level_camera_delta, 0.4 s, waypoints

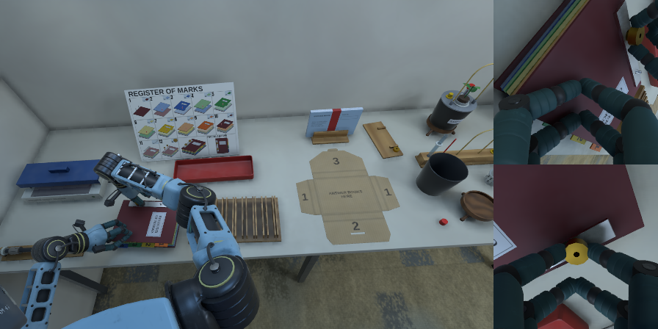R -412 842 466, 4 100 7, -85 -1 53, 15, tips 18 -15 129, 19 17 130, -19 4 126, -19 -5 126. L -446 855 341, 48 73 49, 51 -69 52, 0, tips 19 9 131, 19 -3 126, -19 -2 126, -19 10 131. Base. Camera 909, -3 81 58, 100 3 0

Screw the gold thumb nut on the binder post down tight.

R505501498500541500485t500527486i499459471m500472479r500528480 L500506499500500499501t500498500i500493503m500494503r500496498 B500500500
